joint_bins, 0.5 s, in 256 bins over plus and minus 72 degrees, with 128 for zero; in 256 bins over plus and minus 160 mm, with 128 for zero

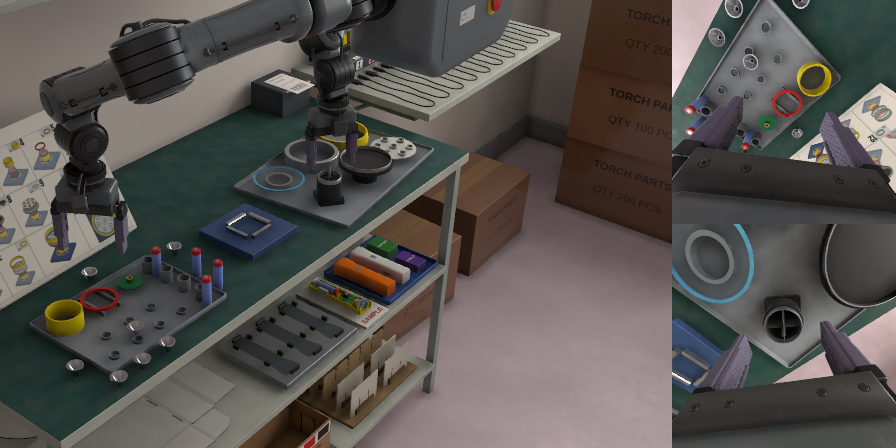R joints 64 31 -109 113 -67 -33 20, 284 -126 107, 0 0 -100, -52 -85 0, 84. L joints 69 82 -98 100 -62 -8 46, 350 511 181, 0 0 -100, 87 50 0, 94. Torso joints 593. Base. Camera -791 1467 1125, 47 -71 -53, -82 -57 4

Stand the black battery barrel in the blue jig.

123 127 126 119 136 126 118 217 128 128 128 128 128 128 128 255 128 128 128 128
